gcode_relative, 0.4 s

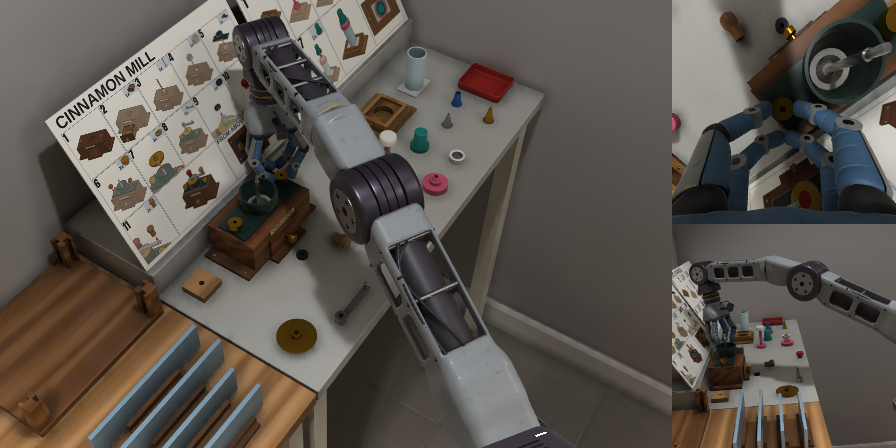R 942 -326 90, -17 12 -98, 60 80 0, 20, tips 19 -19 146, 18 17 146, -18 6 142, -18 -6 142. Camera 252 534 1194, 36 -55 -75, -83 -55 1

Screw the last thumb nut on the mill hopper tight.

G91 G1 X-13.1 Y-6.2 Z0.5 A-0.2 B0.1 C-44.9 S3.9
M100 (thumb) 0.0 3.5 -1.4
M100 (index) 0.0 -1.9 -1.0
M100 (middle) 0.0 -1.9 -0.7
M100 (ring) 0.0 1.9 -0.8
